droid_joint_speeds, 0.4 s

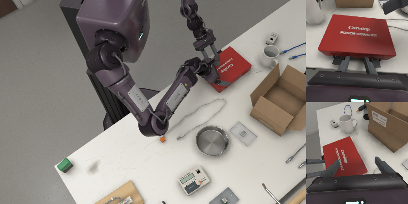R joints 41 25 -89 99 -1 -51 -113, 467 90 860, 61 39 -69, 53 -85 -1, 110. L joints 49 68 -119 101 19 -7 -119, 398 244 765, 57 -42 -71, -62 -79 -2, 45. Torso joints 799. Base. Camera 475 -755 2151, -20 42 -88, 96 27 -9

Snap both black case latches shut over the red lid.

[0.01, -0.15, 0.03, -0.29, -0.04, 0.14, 0.01, 0.00, 0.11, 0.13, 0.00, 0.16, -0.33, -0.16, 0.01, 0.59, 0.000, 0.000, 0.000, 0.000]
